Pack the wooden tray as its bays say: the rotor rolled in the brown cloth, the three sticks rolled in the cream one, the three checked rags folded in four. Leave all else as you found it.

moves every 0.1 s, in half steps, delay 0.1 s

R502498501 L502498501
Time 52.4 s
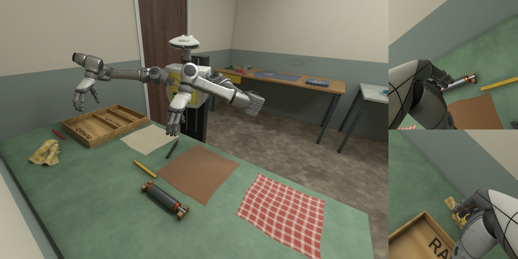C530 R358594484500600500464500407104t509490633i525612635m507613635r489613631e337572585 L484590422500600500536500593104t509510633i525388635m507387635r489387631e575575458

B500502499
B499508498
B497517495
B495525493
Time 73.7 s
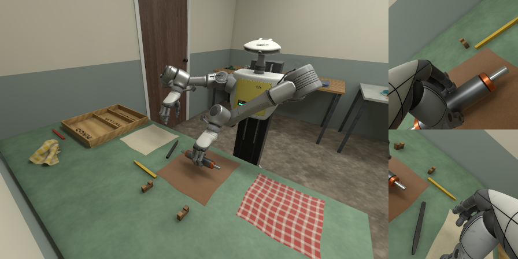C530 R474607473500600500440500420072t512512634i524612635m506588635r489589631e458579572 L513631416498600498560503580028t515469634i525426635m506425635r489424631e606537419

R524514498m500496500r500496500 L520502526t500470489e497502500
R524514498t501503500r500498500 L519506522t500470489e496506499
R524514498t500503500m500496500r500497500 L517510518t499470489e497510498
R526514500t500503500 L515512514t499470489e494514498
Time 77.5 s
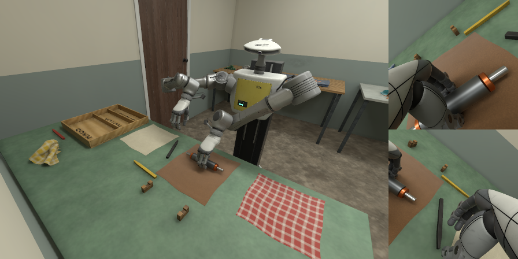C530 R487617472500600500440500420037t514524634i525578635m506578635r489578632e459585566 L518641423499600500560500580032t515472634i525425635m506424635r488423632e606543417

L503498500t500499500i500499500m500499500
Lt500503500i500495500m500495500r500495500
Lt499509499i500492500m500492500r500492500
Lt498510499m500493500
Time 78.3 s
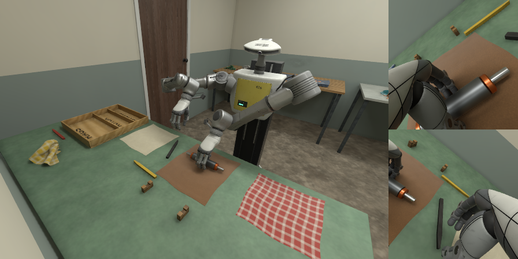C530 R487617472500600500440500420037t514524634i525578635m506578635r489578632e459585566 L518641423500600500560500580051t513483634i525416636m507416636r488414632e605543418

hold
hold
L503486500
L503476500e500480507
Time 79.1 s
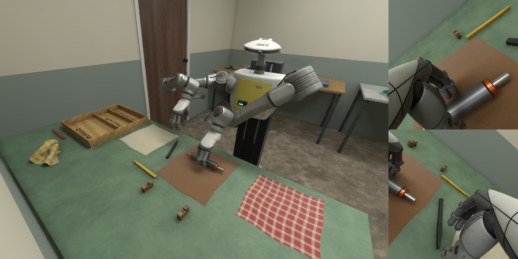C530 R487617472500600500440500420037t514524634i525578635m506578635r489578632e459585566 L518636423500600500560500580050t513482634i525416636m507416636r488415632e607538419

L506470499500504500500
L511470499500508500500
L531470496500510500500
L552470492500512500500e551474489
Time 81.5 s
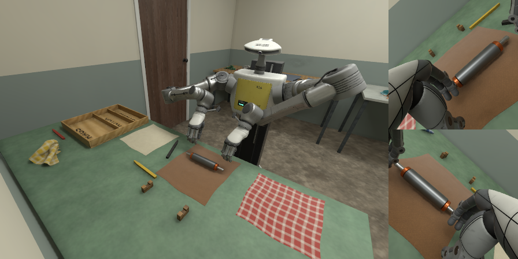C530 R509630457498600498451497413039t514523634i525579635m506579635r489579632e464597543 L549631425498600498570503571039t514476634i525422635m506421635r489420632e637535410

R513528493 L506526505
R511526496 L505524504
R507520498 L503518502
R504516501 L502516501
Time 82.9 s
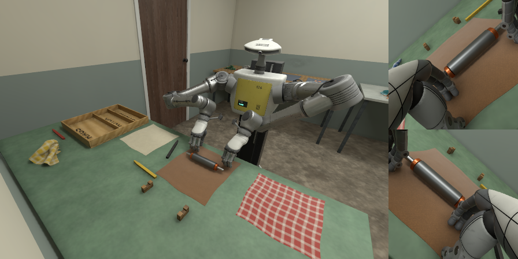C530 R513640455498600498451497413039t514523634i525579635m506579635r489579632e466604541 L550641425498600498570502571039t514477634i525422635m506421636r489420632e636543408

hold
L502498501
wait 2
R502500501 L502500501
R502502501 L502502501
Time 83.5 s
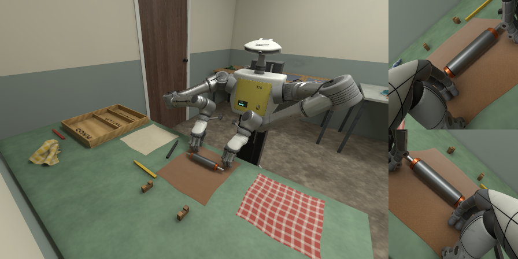C530 R512641455498600498451497413039t514523634i525579635m506579635r489579632e466604541 L550641425498600498570502571039t514477634i525422635m506421636r489420632e635543407

R502504501 L502504501
L502504501e492500501
R502504501
Rt500499500
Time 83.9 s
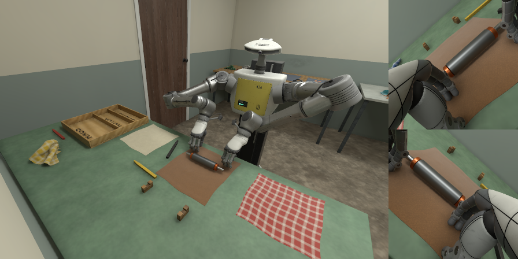C530 R512641455498600498451497413039t514524634i525579635m506579635r489579632e466604541 L550641426498600498571502571039t514476634i525422635m506421636r489420632e635543407

Lt500501501
hold
Rt500500501i500499500m500499500r500499500 Lt500500501i500501500m500502499r500502500
R501502498t500501500r500496500 L500502500t500497500r500505500
R500502497t500509498i500495499m500497499r500495500 L498502499t501492498i500504499m500503499r500507500
R500504497t500502500i500498500m500498500r500498500 L497504498t500497499i500502500m500502500r500502500
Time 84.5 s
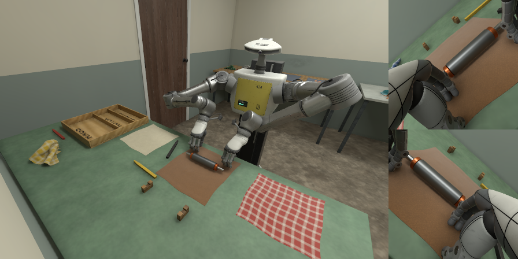C530 R512641455498600498451498413038t514523634i525578635m506578635r489577632e466604541 L550641426498600499571502571038t514476634i525422635m506423635r489423632e635543408

R498502496t500502500m500499500r500498500 L497502498t500497499m500500501r500502500
Rt500510498i499495499m500497499r500498500 L498500496t501489498i499505499m500502500
R500502497t500500501i500498500m500498500r500497500 L498502496t500500501i500501500m500502500r500503500
R498502496t500501501i500497501m500496501 L497500498t500500501i500503500m500505500
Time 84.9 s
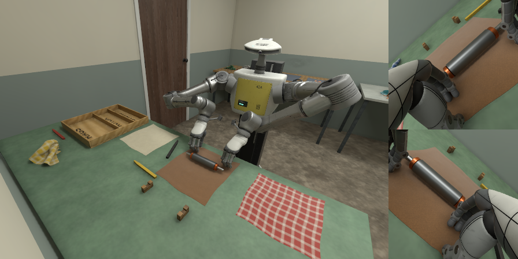C530 R512641454498600498451498413030t515529633i524574635m506576635r489573632e466604541 L549641425498600499570502571028t515470633i525426635m506424635r489427632e634543408

R498500496t500500502i501498501r500497500 L498500499t500501502r500503500
R500502497i500496500m500496500 L498502499i500503501m500504500
R498504496t501504500i500495500m500495500r500496500 L498502499t500498500i500503500m500504500r500504500
R498504496i500497500m500499500r500496500 L497502498t500497500i500504500m500504500
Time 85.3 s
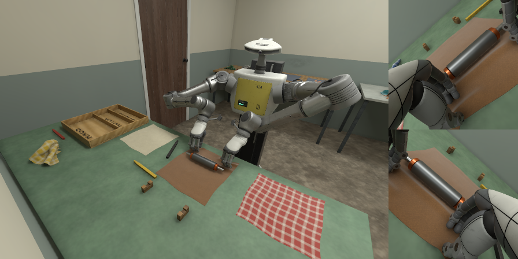C530 R511641453498600498451498413025t515530635i525570635m506571635r489570632e466604541 L549641424498600498570502571023t515468634i525429635m506430635r489430632e634543408

R498504496t501513497i499493498m500497499r500495500 L496502495t501493498i500503499m500501499r500504500
R499504494t501503500i500497500m500497500r500498500 L498502496t501484496i499507498m500503499r500503500
R499502494t500503500i500497500m500495500r500498500 L497502498t500499500i500501500m500503500r500503500
R500502497t500500501m500496500r500498500 L497500498t500502502i501501501m500503501r500502500
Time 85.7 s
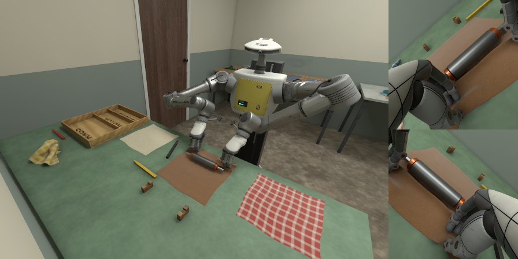C530 R511641452499600498451498413012t516537633i524564635m506567635r489565632e467604540 L548641423498600499571502571011t517461633i524434634m506433634r489434632e634543408

R500502497t500502501i500497500m500495500r500497500 Lt499503502i501500501m500503501r500503500
R498502496t501503500 L498500499t500500501i500503500m500504500
R498504496t500505499m500499500r500497500 Li500504500m500503500
Rt502516494i499492497m500496498r500494500 L500502497t500501500i500502500m500501500r500501500
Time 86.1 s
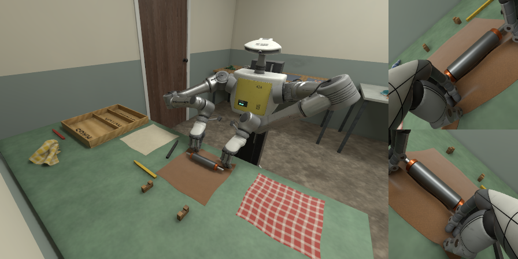C530 R510641451498600498451498413008t516537634i525562635m506562635r489562632e467603540 L547641423498600498571503571007t517460634i525436635m506438635r489438632e633543408

Rt503525490i498487495m500493497 Lt501489497i499505499m500503499r500504500
Rt502519492m500494497 Lt502479492i498509496m500506497
Rt501516493i498490496m500495498 Lt503475489i498512494m500507496
Rt501519491i498488494m500495498 Lt502476489i498513495m500507497r500502500
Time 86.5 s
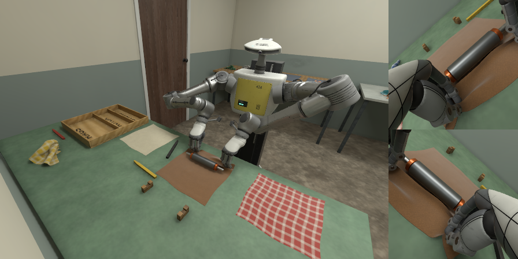C530 R510641451498600498451497413000t519549631i524557634m506558633r489557632e467604540 L547641422498600499571502571000t518455632i524440634m506441634r489441632e633543408

Rt501519491i498487494 Lt502477489i498514495
Rt501519491i498486494r500499500 Lt502477489
Rt501519491m500497499 Lt502476488i498515494m499507497r500501500
Rt501519491i497485494r500499500 Lt502475488
Rt501519491m499496499r500499500 Lt502475488
Rt501519490i497484493m499496498r500499500 Lt502476488m500507497
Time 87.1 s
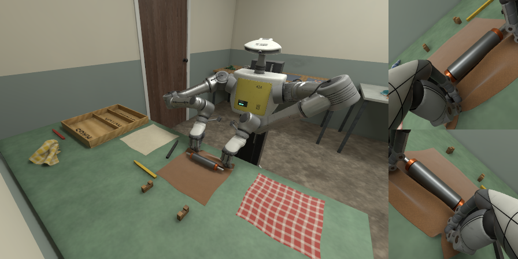C530 R510641451498600498451497413000t519551631i525559635m507555633r489555632e467604540 L547641422498600498570503571000t518453632i525439635m506443634r489444632e633543408

Rt499493504i500499501m500501503r500497500 Lt502476488r500501500
Rt499495504i500497501m501500503r500496500 Lt502476488
Rt499498503i500496501m501499502 Lt502475488
Rt500502501i500494499m500496500 Lt502475488
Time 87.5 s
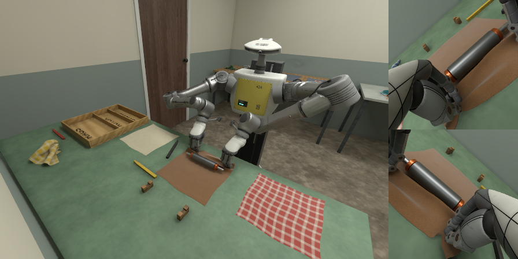C530 R510641451498600498451497413000t518547634i525557636m506554635r489552632e467604540 L547641422498600498570503571000t518453632i525439635m506443634r489445632e633543408

Rt500504499m500498499 Lt502475488
Rt501510496i498492497m500496498 Lt503475488i497516494
R502502501t500506497i498495498m500500499r499503500 Lt503475488
R502502504t500502499i499496498m500501499 Lt503475488m499508496
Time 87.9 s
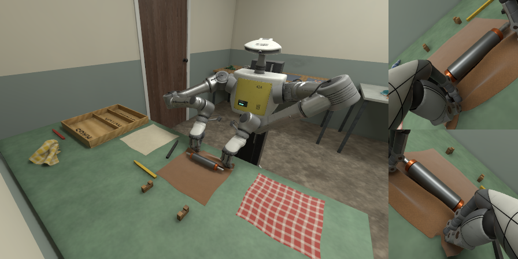C530 R510641451498600498451497413000t518548634i525556636m507553635r489551632e467603540 L547641422498600498570503571000t518453632i526439635m506442634r489445632e633543408

Rt499495500i500502499m500506500r500507500 Lt503475488i496516493r500501500
R502500504497500500500t499497500i500499499m500503500r500504500 Lt503475487
Rt499493500i499502499m500505500r500505500 Lt503475488
R505500504t499493501m500502500 Lt503475488
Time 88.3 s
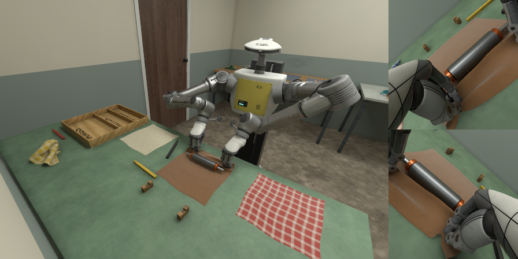C530 R510641451498600497451496413000t518546634i526558636m507557635r489557631e466604540 L547641422498600498570503571000t518453633i525439635m505444634r489445632e633543408

R505500504t498490501i500505500m500505500r500505500 L502500501t503475488
R502500504499500502500i500503500m500503500r500503500 Lt503475488
R502500504t498489501i500505500m500506500r500505500 Lt503475488
Ri500502500m500503500r500503500 Lt503475488
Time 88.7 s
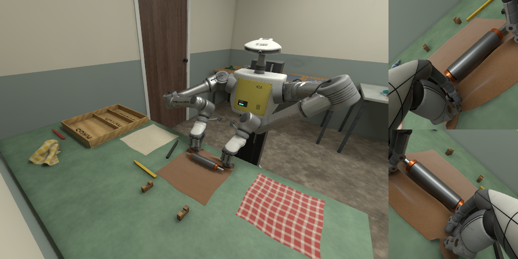C530 R511641451498600496451495413007t517539634i525562635m507562635r488562631e466604541 L547641422498600498571503571000t518453633i525439635m505444634r489446632e633543408

R502500504t498489501i500505501m500505501r500505500 Lt503475488
R504500505 Lt503475487i497517493
Rt498490500i500506500m500505500r500506500 Lt503475487
Rt499494500i500502500m500502500r500502500 Lt503475487
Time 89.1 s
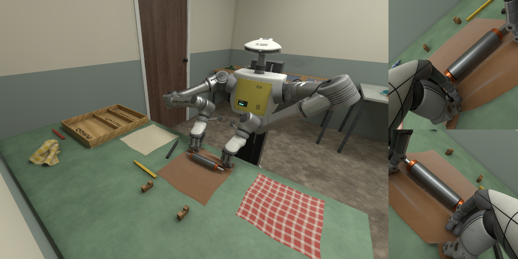C530 R511641452498600496451495413021t515530634i525567636m507567636r488567631e466604541 L547641422498600498571503571000t518452633i525439635m505444634r489446632e633543408

R502500504t499492500i500504500m500504500r500504500 Lt503475488
R504500505t499495500 Lt503475488
Rt499493500i500506500m500506500r500506500 Lt503475488
Rt499491500i500508500m500508500r500508500 Lt503475487
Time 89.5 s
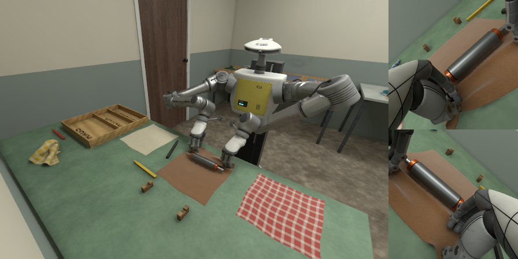C530 R511641453498600496451495413031t514524634i525572636m507572636r488572631e466604541 L547641422498600498570503571000t518452633i525439635m505444634r489446632e633543408

Rt498490500i500507500m500507500r500507500 Lt503475487
Lt503475487
Rt499496500 Lt503475487
Rt499497500i500503500m500503500r500503500 Lt503475488
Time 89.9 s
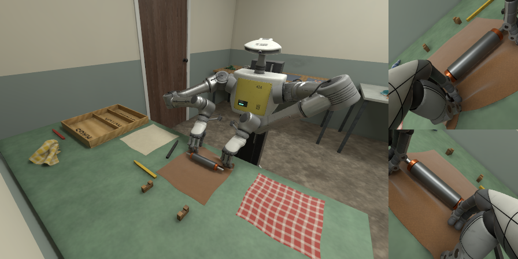C530 R511641453498600496451496413048t513516634i525580636m507580636r488580631e466604541 L547641422498600498570503571000t518452633i525439635m505444634r489446632e633543408

R503500502 Lt503475488
Ri500503500m500503500r500503500 Lt503475487
R502500504t499497500i500503500m500503500r500503500 Lt503475487
R502500504 Lt503475487
Lt503475487
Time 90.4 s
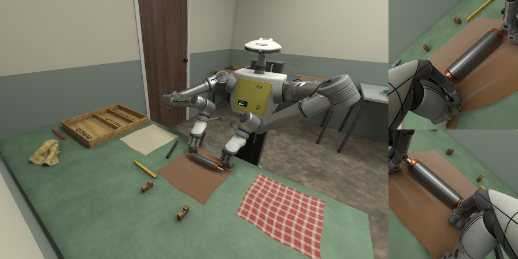C530 R511641453498600496451496413052t513515634i525584636m507584636r488584631e466604541 L547641422498600498570503571000t518452633i525439635m505444634r489446632e633543408

Rt500498500 Lt503475487
R502502501501500498500 Lt503475488
R500504500505498496500t500499501 Lt503475488
R500504500508498496500 Lt503475487
R500504500508500496500t500499501 Lt503475487m500507497
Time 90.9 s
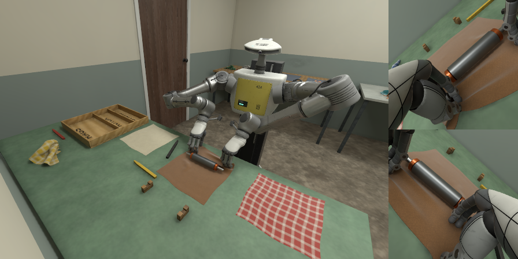C530 R512641453499600498452498412053t513515634i525584636m507584636r488585631e466603541 L547641422498600498570503571000t518452633i525439635m505444634r489446632e633543408

R502506501 Lt503475487
R502506501t500501500 Lt503475488
Rt500502500 Lt503475488
Lt503475487
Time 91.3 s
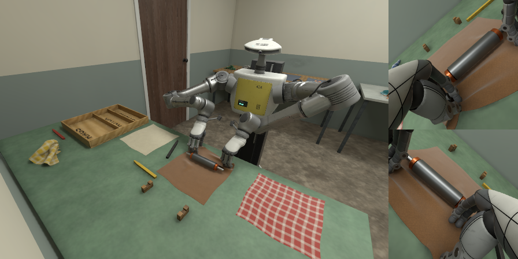C530 R511641453500600501452501412053t513515635i525584636m507584635r488585631e466603540 L547641422498600498570503571000t518452633i525439635m505444634r489446632e633543408

Rt500502500 Lt503475487r500501500
Rt500502500i500498500m500498500r500498500 Lt503475487
Rt500505499m500499500r500496500 Lt503475487
Rt501513498i499492499m500496499r500494500 Lt503475487
R500506500t502523495i499486498m500493499r500495500 Lt503475487
Rt502528492i499481496m500490498r500496500 Lt503475487
R502504501t501522493i499483496m500491498r500495500 Lt503475487
